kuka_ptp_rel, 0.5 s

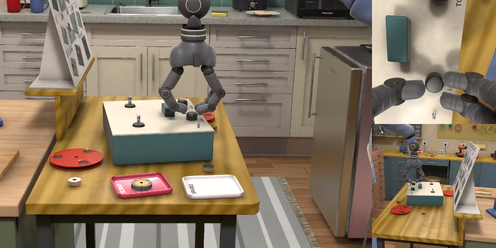R joints 124 21 -110 120 -68 24 -15, 610 4 101, 0 0 -100, -92 -38 0, 20, tips 0 -23 159, 15 20 161, -15 19 160. Torso joints 549. Base. Camera 354 1443 512, 18 -94 -29, -98 -19 2

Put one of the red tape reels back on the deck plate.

PTP_REL {A1 4.25, A2 3.33, A3 0.48, A4 -0.29, A5 -2.19, A6 4.75, A7 -3.67}
GRIP(90.3)
SET_thumb({thumb_x 0.0, thumb_y -36.9, thumb_z 17.5})
SET_index({index_x 0.0, index_y 35.5, index_z 16.7})
SET_middle({middle_x 0.0, middle_y 37.7, middle_z 17.6})
